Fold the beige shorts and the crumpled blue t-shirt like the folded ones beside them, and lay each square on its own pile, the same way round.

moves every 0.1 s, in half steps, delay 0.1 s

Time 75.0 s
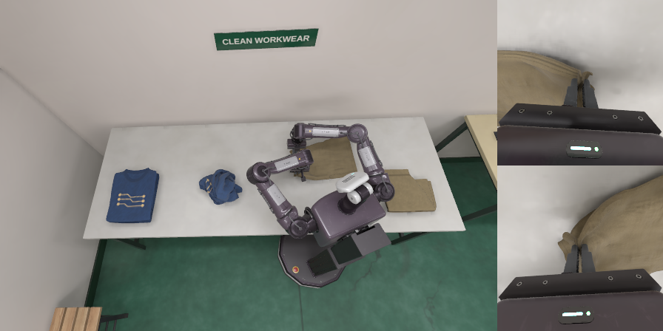C564 R556870451500600491600500502005e621778425 L556870416500599512400500498008e497774372

R492524485 L490524487
R490530484 L489528485
R489532482 L489532482
R492532482 L492532482
R493530481 L493532484
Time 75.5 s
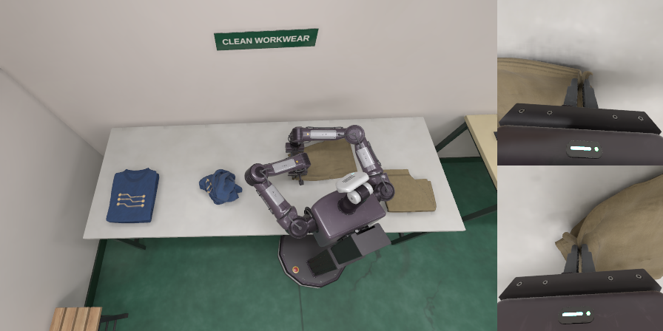C564 R553877447500600491600500502005e619782426 L554877413500599512400500498008e494778372

R494530482 L493532484
R496526486 L495526488e496510502
R498518490 L498518490
R500508494 L498508493
hold
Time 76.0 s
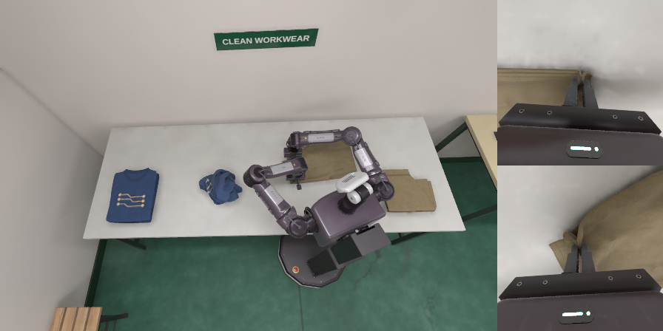C564 R551885443500600491600500502005e617786426 L552885409500599512400500498008e493782372

hold
R501498498500500500511
R498496499
R496494499500500500525
R491494498500500497500
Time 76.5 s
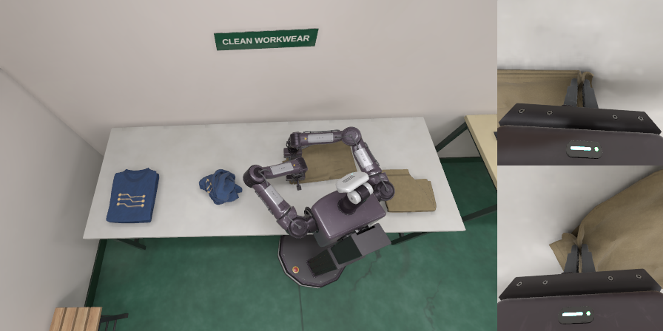C564 R551885443500600491600500502005e616786426 L552885409500599512400500498008e493782372

R487494497501500496529
R484496497501500496500
R485496495500500494510
R488498495500500494500
R488498495501500496500
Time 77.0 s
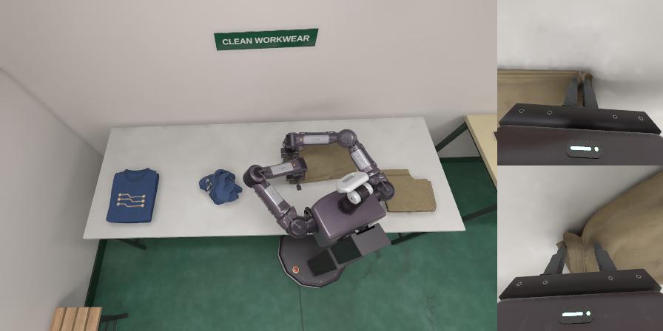C564 R547884443504599491600496502053e610787423 L552885409500599512400500498008e493782372

hold
hold
hold
hold
R503504497
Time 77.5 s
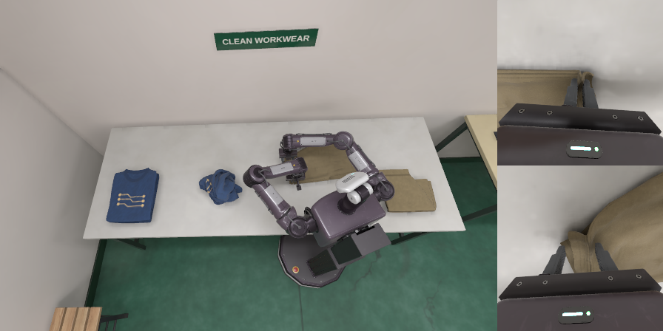C564 R545884443506599491600494502053e606787421 L552885409500599512400500498008e493782372

R505508497
R507508498
R507508498
hold
R503500497
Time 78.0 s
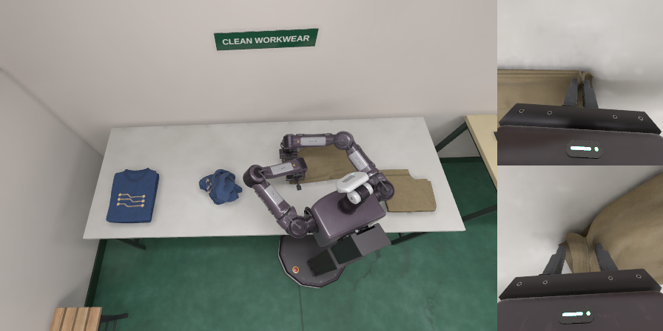C564 R546886443506599491600494502053e607788422 L552885409500599512400500498008e493782372

hold
hold
hold
R501502498
R501504498
R503506497
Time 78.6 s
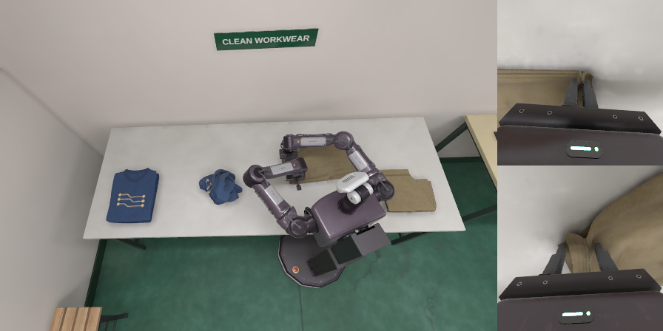C564 R546887442506599491600494502053e607788422 L552885409500599512400500498008e493782372

R503504497
R503504497
hold
hold
R503504497498500499492
R505506497
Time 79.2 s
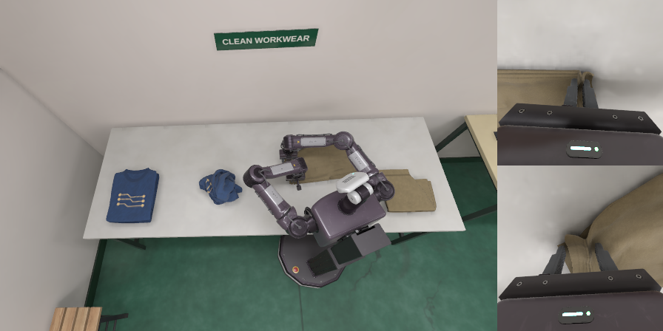C564 R546887442506599491600494502053e607789422 L552885409500599512400500498008e493782372

R508506497500500500490
R511504496
R510504498498500499492
R510504498
R510504498500500500496
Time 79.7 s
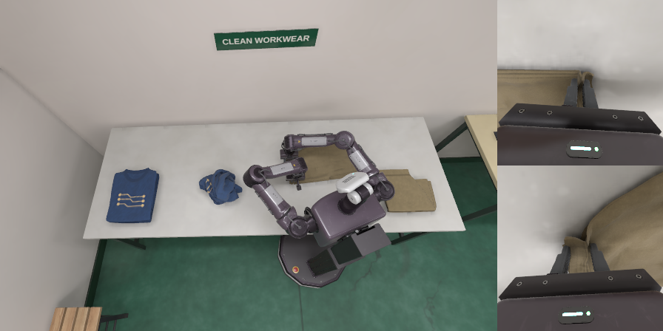C564 R547887442506599491600494502035e608789423 L552885409500599512400500498008e493782372

R510506498
R510506498501500498494
R511504499
R510506498500500500494
R510506498
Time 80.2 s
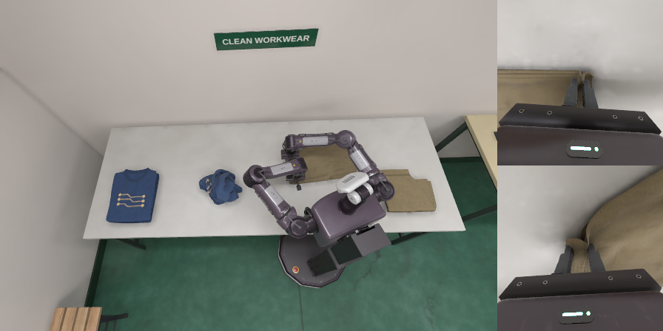C564 R549887442506599491600494502022e610788423 L552885409500599512400500498008e493782372

R511506499498500499494
R511506499
R510506498500500500494
R511506499
R511506499500500500493
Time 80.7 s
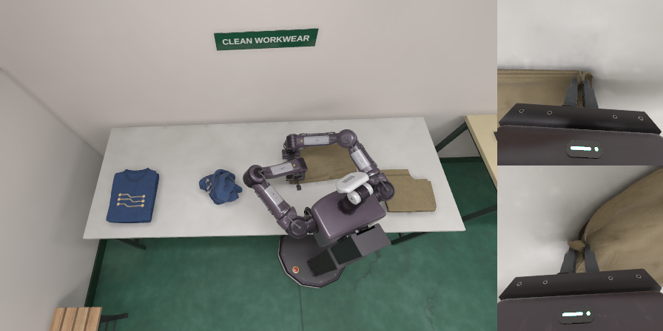C564 R550887442506599491600495502013e611788424 L552885409500599512400500498008e493782372

R508504499501500498493
R506506500
hold
hold
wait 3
R506492500499500502500 L503490500
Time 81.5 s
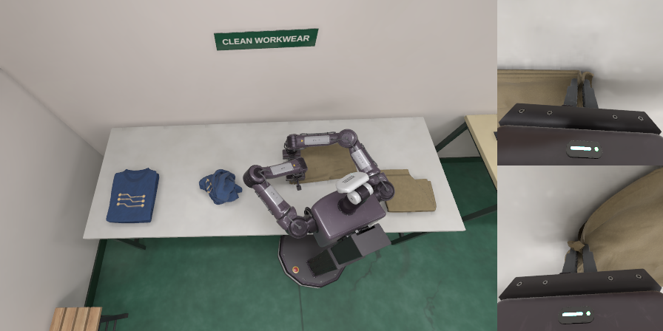C564 R551887442506599491600494502009e612788424 L552885409500599512400500498008e493782372

R508478499 L504476498
R511458502502500504500 L507460498
R514440502500500506500 L511448496
R518432500500500506500 L515442497
R520434499500500506500 L515444497e511468494
